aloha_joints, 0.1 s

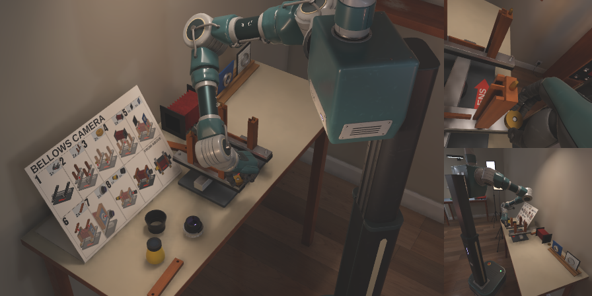R joints 63 38 -115 113 -100 89 60, 247 -164 104, 5 -13 -99, -91 -42 1, 20, tips 12 29 124, 25 65 125, 6 64 125, -10 43 56, -22 41 51. Torso joints 883. Base. Camera 455 1009 1293, -10 -74 -67, -99 14 0
[1.093, 0.664, -2.000, 1.966, -1.745, 1.556, 1.041, 0.21, 0.012, 0.029, 0.124, 0.025, 0.065, 0.125, 0.006, 0.064, 0.125, -0.010, 0.043, 0.056, -0.022, 0.041, 0.051, 0.883, 0.000, 0.000, 0.000]

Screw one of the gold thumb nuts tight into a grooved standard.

[1.078, 0.705, -1.959, 1.952, -1.699, 1.514, 1.113, 0.05, 0.021, 0.054, 0.115, 0.022, 0.051, 0.121, 0.006, 0.051, 0.120, -0.010, 0.044, 0.055, -0.021, 0.041, 0.051, 0.883, 0.000, 0.000, 0.000]
